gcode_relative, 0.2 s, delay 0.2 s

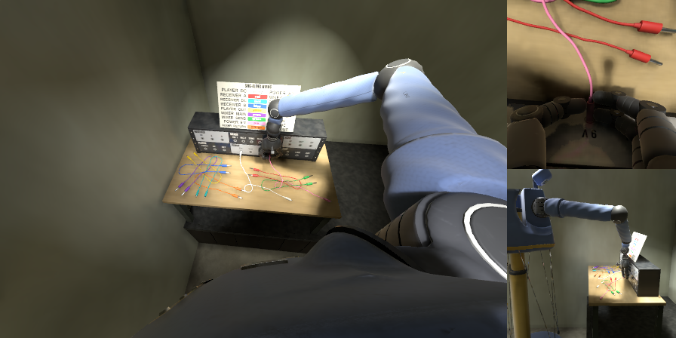R 763 -345 45, 7 -3 -100, 38 93 0, 9, tips 0 -19 159, 15 11 160, -15 14 161. Head -19 53. Camera 126 -13 862, 57 -20 -80, -32 -95 1

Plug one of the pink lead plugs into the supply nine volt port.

G91 G1 X0.0 Y0.0 Z0.0 A0.0 B0.0 C0.0 S0.0
M100 (thumb) 0.0 14.6 -9.0
M100 (index) 0.0 -11.2 -6.6
M100 (middle) 0.0 -12.4 -6.7
